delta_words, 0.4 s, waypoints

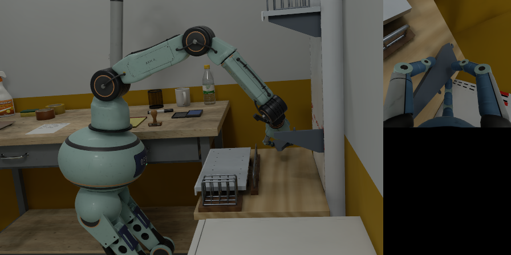R 303 496 1785, 20 65 73, 91 -40 11, 43, tips 0 -34 146, 15 9 141, -29 21 146. Base. Camera 1337, -2 23 97, 100 9 0

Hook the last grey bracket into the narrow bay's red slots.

R right 6 up 33 away 16 tipnear 26 cw 17 tipright 7 close 15t500514496i499500500m513481494 B500500500
